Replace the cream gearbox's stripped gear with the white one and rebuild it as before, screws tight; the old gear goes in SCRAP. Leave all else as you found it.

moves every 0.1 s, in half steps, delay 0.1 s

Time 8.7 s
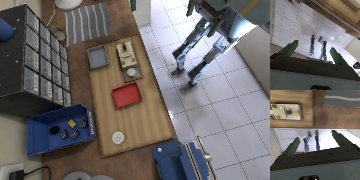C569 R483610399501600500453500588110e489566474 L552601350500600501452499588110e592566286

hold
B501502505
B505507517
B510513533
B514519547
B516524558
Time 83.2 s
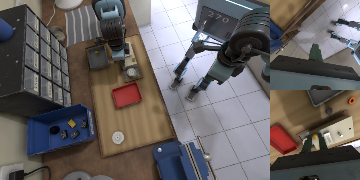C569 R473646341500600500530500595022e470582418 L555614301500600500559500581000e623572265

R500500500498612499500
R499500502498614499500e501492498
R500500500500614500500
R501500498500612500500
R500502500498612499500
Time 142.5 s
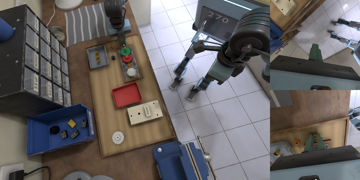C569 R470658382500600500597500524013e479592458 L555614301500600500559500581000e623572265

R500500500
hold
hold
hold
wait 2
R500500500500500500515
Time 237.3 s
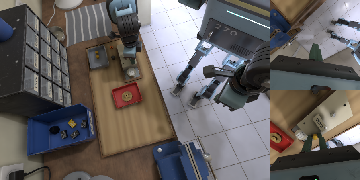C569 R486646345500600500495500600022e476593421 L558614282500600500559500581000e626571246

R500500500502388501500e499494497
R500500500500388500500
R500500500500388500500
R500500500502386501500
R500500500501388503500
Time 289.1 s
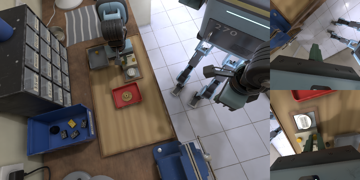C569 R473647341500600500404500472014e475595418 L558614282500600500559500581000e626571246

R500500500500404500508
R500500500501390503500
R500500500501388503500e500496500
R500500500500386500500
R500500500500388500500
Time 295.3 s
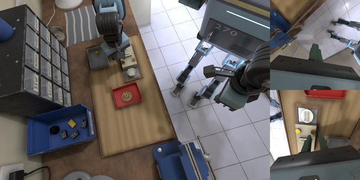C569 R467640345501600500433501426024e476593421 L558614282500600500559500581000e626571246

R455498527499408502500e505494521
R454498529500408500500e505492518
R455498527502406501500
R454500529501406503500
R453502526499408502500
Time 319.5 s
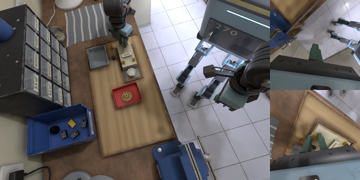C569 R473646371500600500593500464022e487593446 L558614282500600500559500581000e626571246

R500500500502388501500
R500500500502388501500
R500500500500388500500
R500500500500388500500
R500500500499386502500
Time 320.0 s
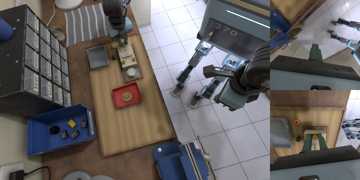C569 R473646371500600500576500565022e487593446 L558614282500600500559500581000e626571246

R500500500501388503500
R500500500502388501500
R500500500502388501500
R500500500500386500500
R500500500500388500500
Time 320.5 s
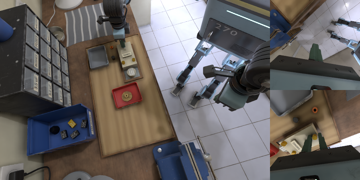C569 R473646371500600500469500595022e487593446 L558614282500600500559500581000e626571246

R500500500502388501500
R500500500501388503500
R500500500500388500500
R500500500500408500500
R500500500500452500500
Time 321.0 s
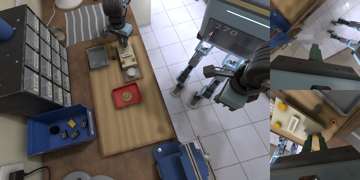C569 R473646370500600500405500532022e487593446 L558614282500600500559500581000e626571246

hold
hold
R500500500500548500489
R500500500500596500500
R500500500500612500500
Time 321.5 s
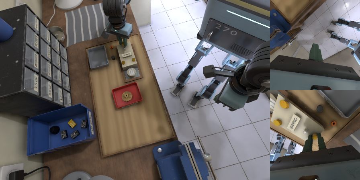C569 R473646370500600500421500561014e487593446 L558614282500600500559500581000e626571246

R500500500500612500500
R500500500498612499500
R500500500498614499496
R499500502499612497500
R499500502499612497500
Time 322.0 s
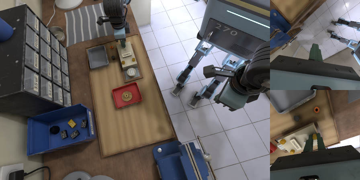C569 R473646370500600500526500597014e487593446 L558614282500600500559500581000e626571246

R499500502500612500500
R499500502500614500500
R499500502498612499500
R499500502498612499500
R499500502501614498500
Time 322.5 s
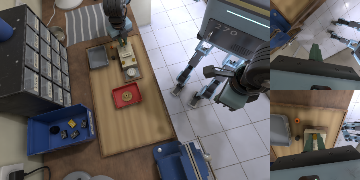C569 R473646370500600499594500534014e487593446 L558614282500600500559500581000e626571246

R499500502501612498500
R501500503500612500500
R501500503500612500500
R501500503499614497500
R501500503499614497500
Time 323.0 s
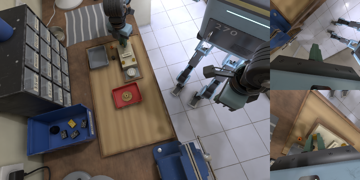C569 R473646370500600500575500433014e487593446 L558614282500600500559500581000e626571246

R501500503501612498500
R502500501501612498500
R502500501498612499500
R502500501498612499500
R502500501499614497500
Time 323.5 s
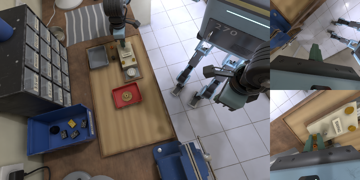C569 R473646370499600500478500402014e487593446 L558614282500600500559500581000e626571246

R502500501499614497500
R502500501499612497500
R500500500498612499500
R500500500498610499500
R500500500500578500500
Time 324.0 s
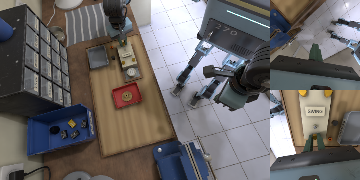C569 R473646370500600500404500472014e487593446 L558614282500600500559500581000e626571246

R500500500500534500500
hold
hold
R500500500500452500510
R500500500500404500508
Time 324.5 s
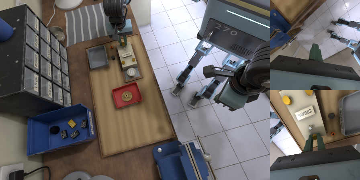C569 R473646370500600500407500463022e487593446 L558614282500600500559500581000e626571246

R500500500502388501500
R500500500502388501500
R500500500500388500500
R500500500500388500500
R500500500501388503500
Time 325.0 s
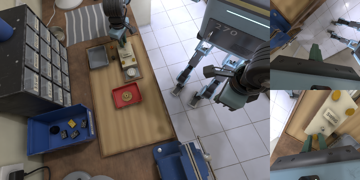C569 R473646370500600500488500401022e487593446 L558614282500600500559500581000e626571246

R500500500501388503500
R500500500500388500500
R500500500500388500500
R500500500502388501500
R500500500501386503500
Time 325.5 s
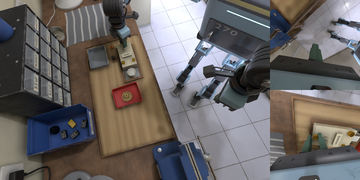C569 R473646370500600500581500441022e487594446 L558614282500600500559500581000e626571246

R500500500499388502500
R500500500500388500500
R500500500502386501500
R500500500502388501500
R500500500500388500500
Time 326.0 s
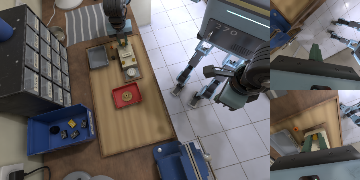C569 R473646371500600500590500543022e487594446 L558614282500600500559500581000e626571246

R500500500500388500500
R500500500502398501500
R500500500500440500500
R500500500500480500500
R500500500
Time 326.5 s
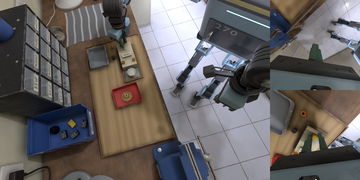C569 R473646371500600500551500586022e487594446 L558614282500600500559500581000e626571246

hold
hold
R500500500498548499478
R500500500498594499500
R500500500500610500500
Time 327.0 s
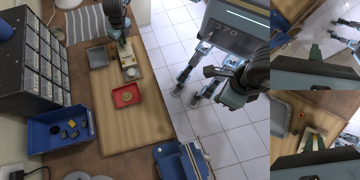C569 R473646370500600500584500555014e487593446 L558614282500600500559500581000e626571246

R500500500500612500500
R500500500498614499500
R500500500498614499500
R500500500499612497500
R500500500499612497500
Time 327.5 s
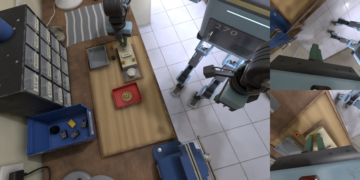C569 R473646370500600500593500463014e487593446 L558614282500600500559500581000e626571246

R500500500499612497500
R500500500498612499500
R500500500498612499500
R500500500499612497500
R500500500499614497500
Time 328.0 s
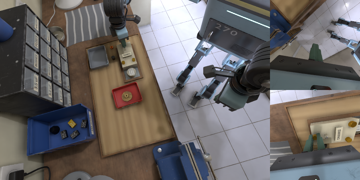C569 R473646370500600500512500401014e487594446 L558614282500600500559500581000e626571246

R500500500498614499500
R499500502498594499500
R499500502498552499500
hold
hold
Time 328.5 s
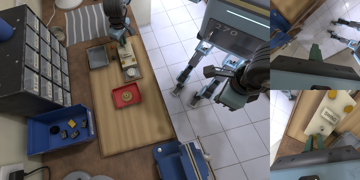C569 R473646370500600500449500414014e487593446 L558614282500600500559500581000e626571246

R500500500500548500500
R500500500500596500500
R499500502498612499500
R500500500498610499500
R500500500500576500500
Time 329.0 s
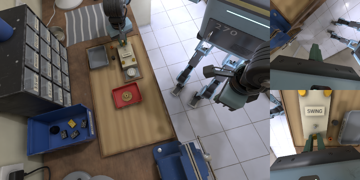C569 R473646371500600500402500480014e487594446 L558614282500600500559500581000e626571246

R500500500500532500500
hold
hold
R500500500500500500517
hold
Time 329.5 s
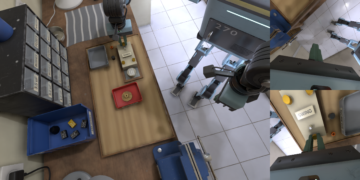C569 R473646371500600500401500486022e487594446 L558614282500600500559500581000e626571246

hold
hold
R500492500499492502500
R500474500499468502500
R497464501500440500500
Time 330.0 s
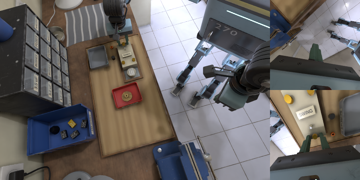C569 R473644371500600500403500476031e487592446 L558614282500600500559500581000e626571246

R487474501500414500500
R479486505502400501500
R476492508502396501500
R474496506500398500500
R475498505500398500500e499496502
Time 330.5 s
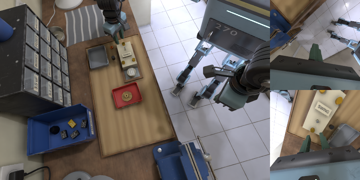C569 R467639372500600500459500409031e487594446 L558614282500600500559500581000e626571246

R474500506501398503500
R472500505501398503500
R474502506502398501500
R474504506500396500500
R474508506499394502500
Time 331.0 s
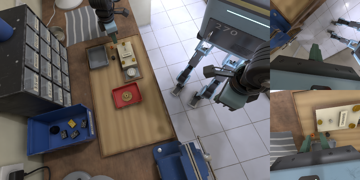C569 R459640374501600500561499421031e486595445 L558614282500600500559500581000e626571246

R477514506501394503500
R479518505501394503500
R483522503500392500500
R486524503502390501500
R491528503501388503500
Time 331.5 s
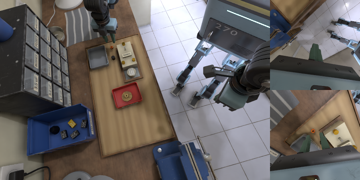C569 R455645375500600500600500501031e486596445 L558614282500600500559500581000e626571246

R493528503499388502500
R494528501500388500500
R496528499502390501500
R498524499502414501500
R500512500500456500500
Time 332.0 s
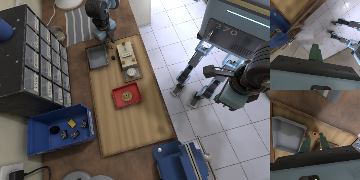C569 R454653375500600500555500584031e486598445 L558614282500600500559500581000e626571246

hold
hold
hold
R500508500
R499518502
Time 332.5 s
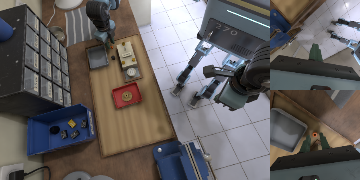C569 R454654375500600500550500587031e486598445 L558614282500600500559500581000e626571246

R499522502
R498520499
R500514500
hold
hold
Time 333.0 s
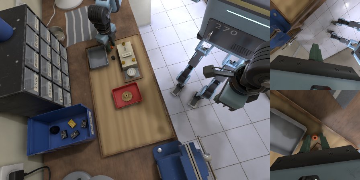C569 R453658375500600500550500587031e486599445 L558614282500600500559500581000e626571246

hold
R500500500499502502483
hold
R500500500500500500500
R500500500501498498494
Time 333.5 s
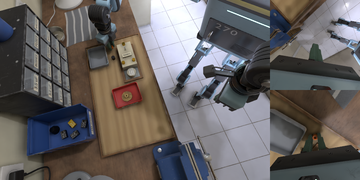C569 R454658376500600500551500586017e486598445 L558614282500600500559500581000e626571246

R499498497
R499496497
R500476500500502500500
R501440503500506500500
R506416499500520500500
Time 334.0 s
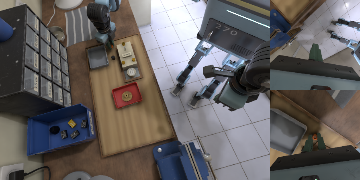C569 R453649375500600500554500584017e486597445 L558614282500600500559500581000e626571246

R513410492500538500500
R530424481500552500500
R551444467500558500500
R568468457501560498500e484528467
R576490452499558497500e485518465
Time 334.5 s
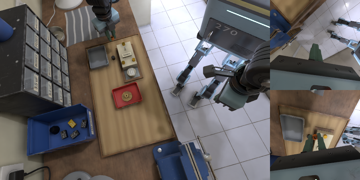C569 R464633369499600500585500552017e483602439 L558614282500600500559500581000e626571246

R567506458498550499500e489516471
R546518471500540500500e492508483
R526518484500526500500e496500492
R510508492498510499500e499500497
hold
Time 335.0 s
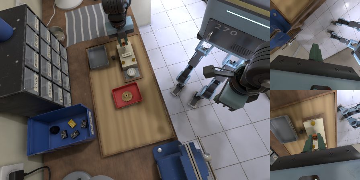C569 R475636361500600500597500524017e481604435 L558614282500600500559500581000e626571246

hold
hold
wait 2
R499502502
R497506501
R497508501
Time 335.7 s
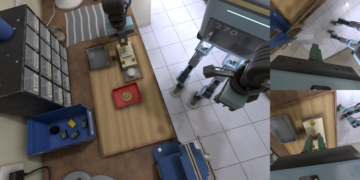C569 R475636362500600500597500524016e482604435 L558614282500600500559500581000e626571246

R500510500
R500512500
R500512500
R500512500
R500510500
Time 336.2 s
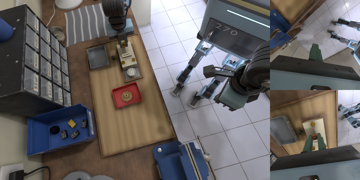C569 R475640362500600500597500524016e482604436 L558614282500600500559500581000e626571246

R500510500
R500512500
R500512500
R500510500
R500510500
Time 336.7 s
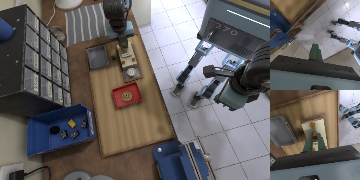C569 R475642362500600500597500524017e482604437 L558614282500600500559500581000e626571246

R500512500
R500512500
R500512500
R500512500
R500510500
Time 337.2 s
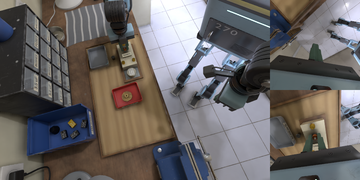C569 R475646362500600500597500524017e483604437 L558614282500600500559500581000e626571246

hold
hold
R500500500500500500517
hold
hold
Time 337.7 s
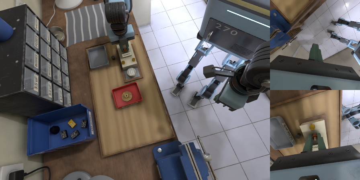C569 R475647362500600500597500524032e483605437 L558614282500600500559500581000e626571246

hold
hold
R500482500500494500500
R498458499500482500500
R483456496500456500500
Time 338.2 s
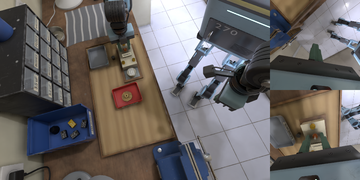C569 R474641362500600500594500534034e482604436 L558614282500600500559500581000e626571246

R463472490502426501500e489498478
R450488485502408501500e488500475
R444498483500404500500e490500476
R447514486500404500500e493504481
R457534488501402503500e496508485
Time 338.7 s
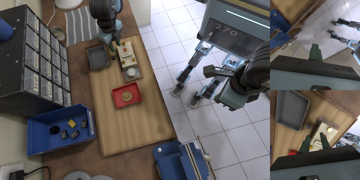C569 R461641358500600500535500594034e480605430 L558614282500600500559500581000e626571246

R467548492501404503500
R482548495501412503500
R492540497499430502500
R498522499500464500500
R499506502500490500500
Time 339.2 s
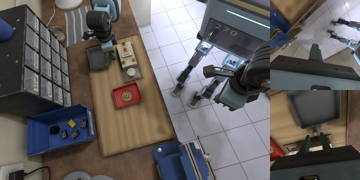C569 R457650357500600500476500597034e480607429 L558614282500600500559500581000e626571246

R500500500
hold
hold
R500512500
R498526499
R498532499
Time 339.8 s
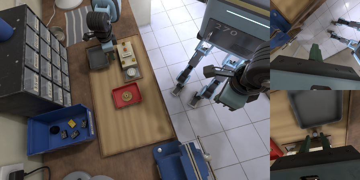C569 R457652357500600500476500597034e480608430 L558614282500600500559500581000e626571246

R500528500
R500518500
hold
R500500500
hold
